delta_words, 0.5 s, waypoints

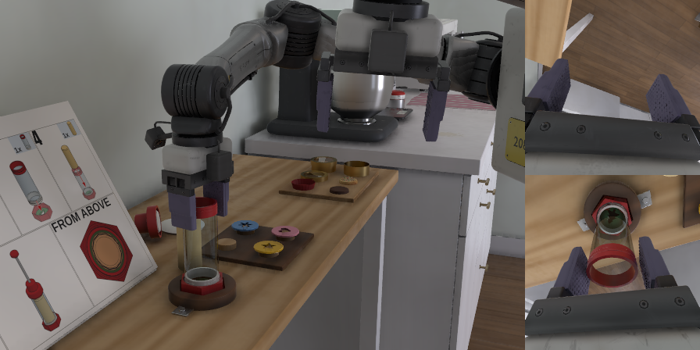R -91 304 869, 0 100 0, 57 0 82, 59. L 113 126 634, -6 100 8, 99 7 -14, 94. Base. Camera 1312, 0 28 96, 100 1 0

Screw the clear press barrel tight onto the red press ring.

R right 0 ccw 61 L right 0
